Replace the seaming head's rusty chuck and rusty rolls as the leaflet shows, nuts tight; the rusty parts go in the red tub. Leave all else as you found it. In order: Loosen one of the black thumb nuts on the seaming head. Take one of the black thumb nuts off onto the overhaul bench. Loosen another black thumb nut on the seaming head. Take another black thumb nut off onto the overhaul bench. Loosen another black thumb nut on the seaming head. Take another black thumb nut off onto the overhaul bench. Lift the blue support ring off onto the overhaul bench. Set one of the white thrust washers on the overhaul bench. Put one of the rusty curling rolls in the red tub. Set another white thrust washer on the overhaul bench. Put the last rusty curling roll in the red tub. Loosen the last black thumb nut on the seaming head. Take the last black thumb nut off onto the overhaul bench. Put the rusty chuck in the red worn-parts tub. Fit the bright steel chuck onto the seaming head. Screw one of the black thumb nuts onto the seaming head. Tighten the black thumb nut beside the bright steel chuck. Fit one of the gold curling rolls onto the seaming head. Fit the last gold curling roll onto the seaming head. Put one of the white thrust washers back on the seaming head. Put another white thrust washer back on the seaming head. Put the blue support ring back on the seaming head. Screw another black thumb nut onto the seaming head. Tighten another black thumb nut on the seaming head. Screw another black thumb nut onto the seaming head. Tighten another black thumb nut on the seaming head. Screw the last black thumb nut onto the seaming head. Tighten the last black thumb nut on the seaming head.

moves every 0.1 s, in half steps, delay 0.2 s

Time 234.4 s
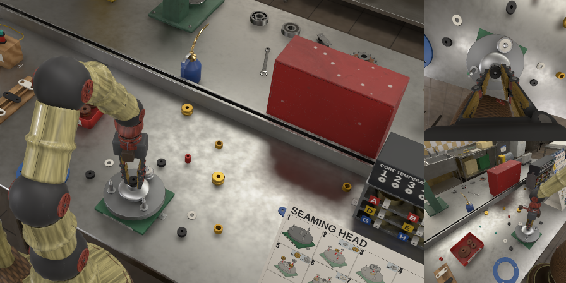C547 R461834521500600500599500490036e439686456

R501498496500476500500
R501498496500430500500
R501498496500394500500
R499498497500380500500
R499498497500380500500
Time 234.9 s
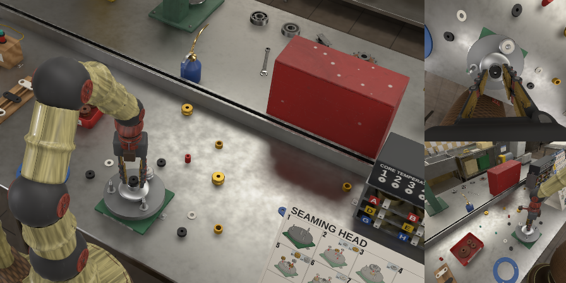C547 R461834521500600500600500510038e440686456

R499496497500380500500
R501496496500380500500
R501496496500378500500
R501498496500378500500
R499498497502378501500
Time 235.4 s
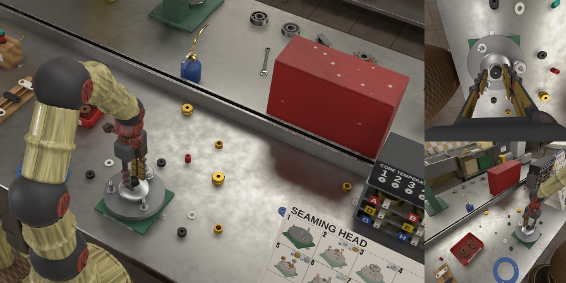C547 R461834521500600500543500591038e440686456

R499496497502380501500
R501496498500380500500
R501496496500380500500
R501498498500378500500
R499496497502378501500
